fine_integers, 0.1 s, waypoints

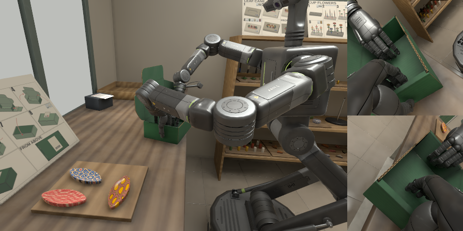R 482 -38 800, 4 -9 -99, 4 99 -9, 96, tips 15 -8 124, 20 102 125, 3 106 123, -13 102 122, -28 100 105. L 511 165 815, 0 0 -100, 17 98 0, 21, tips 15 -31 123, 21 -67 125, 4 -68 125, -13 -68 121, -28 -64 109. Base. Camera 364 869 1167, 14 -92 -35, -99 -17 4
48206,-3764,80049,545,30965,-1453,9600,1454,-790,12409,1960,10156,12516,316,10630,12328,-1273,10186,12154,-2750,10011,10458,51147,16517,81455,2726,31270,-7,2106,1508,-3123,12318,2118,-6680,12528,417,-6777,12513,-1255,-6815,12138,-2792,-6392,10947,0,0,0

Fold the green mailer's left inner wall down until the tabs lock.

47786,-4304,78736,380,31076,-2257,8250,1452,-784,12411,2116,10199,12530,536,9403,12613,-1266,10138,12141,-2782,10142,10377,51134,16571,81423,2743,31278,41,637,1703,-4722,11813,2103,-5720,12311,433,-6236,12338,-1254,-6644,12135,-2782,-6366,10946,7,10,-1
